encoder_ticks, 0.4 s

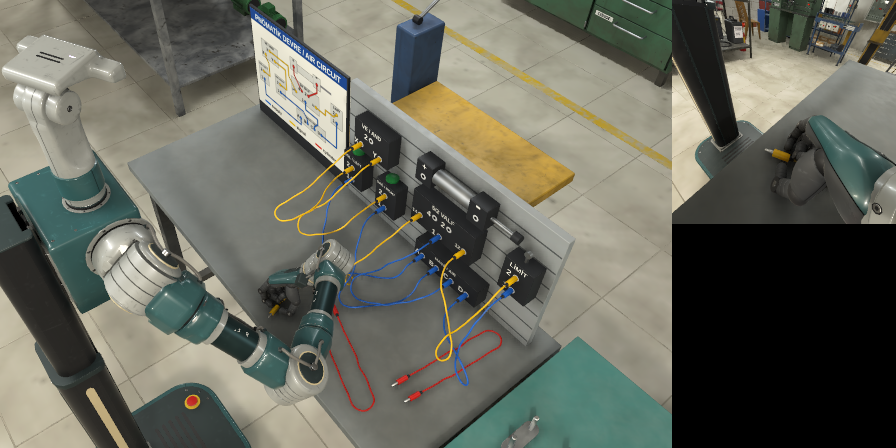R joints 33 37 -54 92 -88 93 120, 343 -92 -3, -41 -14 -90, -34 94 1, 11, tips 18 29 106, 17 65 108, 7 43 74, -10 40 66, -21 40 59. Torso joints 711. Base. Camera -76 -871 1277, 41 53 -74, 79 -61 0
2424,2470,1431,3092,1042,3103,3416,11,18,29,106,17,65,108,7,43,74,-10,40,66,-21,40,59,711,0,0,2048

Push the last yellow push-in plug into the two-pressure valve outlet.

2423,2471,1432,3092,1043,3103,3416,4,18,34,106,18,61,108,6,43,74,-10,40,65,-21,40,59,711,0,0,2048
